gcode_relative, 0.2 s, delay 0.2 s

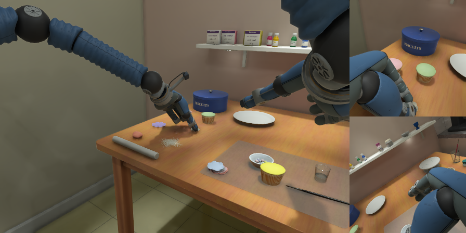R 681 -485 270, 47 69 -54, 80 -59 -6, 154, tips 26 -17 196, 37 167 199, 7 168 200, -22 168 194. L 962 -55 25, 36 -45 -82, -73 -68 5, 0, tips 28 -58 198, 30 -89 201, 11 -70 115, -18 -65 102. Camera 88 -616 421, 75 57 -33, 61 -80 1

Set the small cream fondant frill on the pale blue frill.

T1 G91 G1 X0.4 Y0.2 Z-0.2
T2 G91 G1 X-0.1 Y-0.1 Z8.1
